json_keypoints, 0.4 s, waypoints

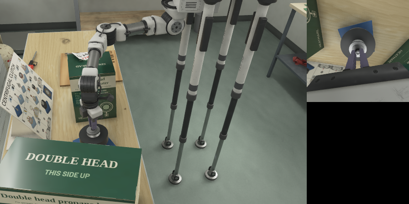R 649 471 148, 0 -1 -100, -50 87 0, 12. Base. Camera 556 1378 1035, -14 -76 -64, -99 13 6
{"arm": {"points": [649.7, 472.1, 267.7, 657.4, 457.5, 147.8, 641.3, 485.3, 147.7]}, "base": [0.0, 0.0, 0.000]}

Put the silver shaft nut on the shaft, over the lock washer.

{"arm": {"points": [649.4, 472.0, 263.8, 653.4, 462.4, 143.8, 645.1, 480.6, 143.7]}, "base": [0.1, -0.1, 0.000]}
